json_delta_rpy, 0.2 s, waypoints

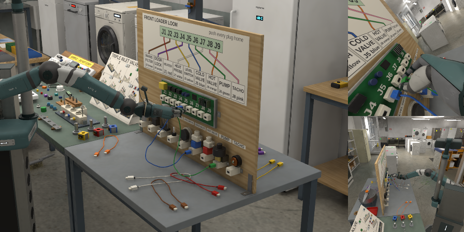R 79 867 257, -55 82 -15, 83 54 -10, 5, tips 12 31 124, 16 57 125, 7 45 63. Base. Camera 2259 704 995, -94 6 -33, 6 100 -1

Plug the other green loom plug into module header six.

{"arm": {"position": {"x": 0.7, "y": -1.3, "z": -0.6}, "rotation": {"roll": 0.0, "pitch": 0.1, "yaw": 0.2}, "grip": 0.00, "thumb": {"thumb_x": 4.6, "thumb_y": 19.0, "thumb_z": -6.2}, "index": {"index_x": 3.0, "index_y": -17.1, "index_z": -6.0}, "middle": {"middle_x": -0.1, "middle_y": 0.0, "middle_z": 0.6}}}
